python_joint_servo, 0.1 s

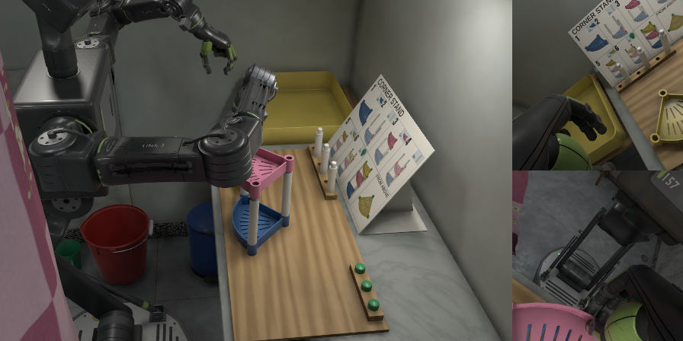R joints 97 16 -90 91 121 -100 -104, 380 -32 215, 19 -2 -98, -98 -4 -19, 0, tips 14 40 124, 24 52 125, 5 53 125, -10 43 56, -22 42 51. L joints 93 92 -68 132 -97 80 -139, 369 349 290, 0 -1 -100, -100 0 0, 35, tips 15 -22 124, 24 -72 126, 6 -72 125, -10 -40 66, -22 -39 59. Torso joints 441. Base. Camera 300 -1072 957, 11 80 -59, 99 -12 2
right.servo_j([1.687, 0.284, -1.568, 1.593, 2.112, -1.750, -1.818])
right.gripper.move(0.000)
right.move_thumb(0.014, 0.040, 0.124)
right.move_index(0.024, 0.052, 0.125)
right.move_middle(0.005, 0.053, 0.125)
right.move_ring(-0.010, 0.043, 0.056)
right.move_little(-0.022, 0.042, 0.051)
left.servo_j([1.627, 1.606, -1.185, 2.304, -1.693, 1.400, -2.429])
left.gripper.move(0.035)
left.move_thumb(0.015, -0.022, 0.124)
left.move_index(0.024, -0.072, 0.126)
left.move_middle(0.006, -0.072, 0.125)
left.move_ring(-0.010, -0.040, 0.066)
left.move_little(-0.022, -0.039, 0.059)
torso.move(0.441)
base.move(0.000, 0.000, 0.000)

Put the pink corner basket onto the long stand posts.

right.servo_j([1.671, 0.280, -1.571, 1.579, 2.113, -1.752, -1.829])
right.move_thumb(0.017, 0.062, 0.115)
right.move_index(0.021, 0.042, 0.120)
right.move_middle(0.005, 0.042, 0.119)
right.move_little(-0.021, 0.041, 0.052)
left.move_little(-0.021, -0.040, 0.060)
base.move(0.000, 0.000, 0.001)
